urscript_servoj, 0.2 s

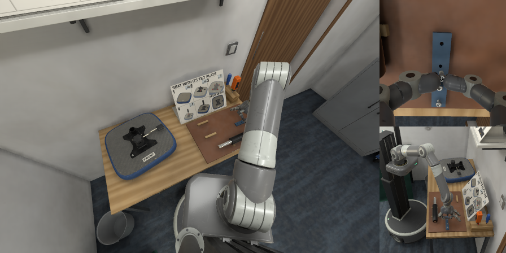R joints 9 60 -12 83 9 43 -72, 665 -178 60, 3 1 -100, 86 51 4, 3, tips 0 -15 159, 30 111 168, 0 11 161, -30 109 168. Torso joints 856. Base. Head 5 57. Camera 9 163 931, 54 5 -84, 9 -100 0
servoj([0.1528, 1.0497, -0.2113, 1.4536, 0.1490, 0.7542, -1.2633])
rq_move(250)
set_thumb([0.000, -0.015, 0.159])
set_index([0.030, 0.111, 0.168])
set_middle([0.000, 0.011, 0.161])
set_ring([-0.030, 0.109, 0.168])
set_torso([0.856])
set_base([0.000, 0.000, 0.0000])
set_head([0.0881, 1.0029])

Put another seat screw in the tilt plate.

servoj([0.1508, 1.0347, -0.2147, 1.4591, 0.1409, 0.7697, -1.2645])
rq_move(254)
set_thumb([0.000, -0.011, 0.156])
set_index([0.030, 0.106, 0.170])
set_middle([0.000, 0.005, 0.158])
set_ring([-0.030, 0.102, 0.173])
set_base([0.000, 0.000, 0.0004])
